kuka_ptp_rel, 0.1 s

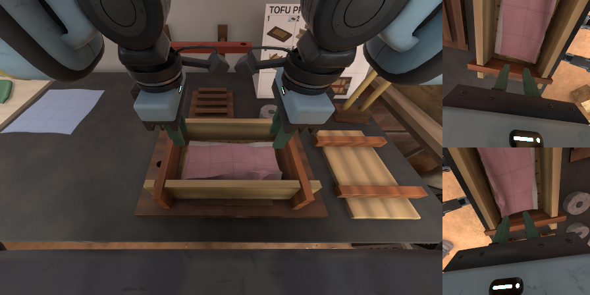R joints 141 35 -85 118 107 -95 -5, 428 -116 163, 2 1 -100, 100 0 2, 28. L joints 141 29 -86 114 106 -95 -5, 435 86 162, 2 -1 -100, -100 1 -2, 28. Torso joints 267. Base. Head 0 55. Camera 228 0 406, 57 0 -82, 0 -100 0

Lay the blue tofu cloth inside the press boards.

R: PTP_REL {A1 0.39, A2 -0.46, A3 -0.45, A4 -1.84, A5 0.32, A6 -0.15, A7 -1.40}
L: PTP_REL {A1 0.01, A2 -0.11, A3 0.05, A4 -1.57, A5 0.15, A6 -0.48, A7 -1.36}
SET_torso({t1 1.4})
